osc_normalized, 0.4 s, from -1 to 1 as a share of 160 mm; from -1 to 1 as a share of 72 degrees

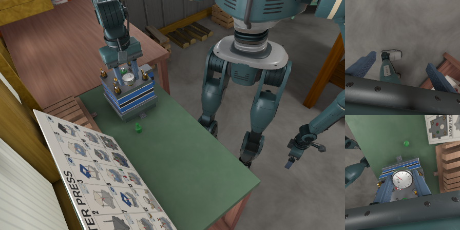R 431 -283 1067, 0 0 -100, 86 -52 0, 42. L 97 327 495, -1 -1 -100, 99 -17 -1, 110. Camera 853 134 1533, -55 -35 -75, -46 88 -7

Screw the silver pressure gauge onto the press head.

[-0.109, -0.327, 0.089, 0.001, 0.002, 0.055, 0.41, 0.000, 0.000, 0.000, 0.000, 0.000, 0.000, -1.00]
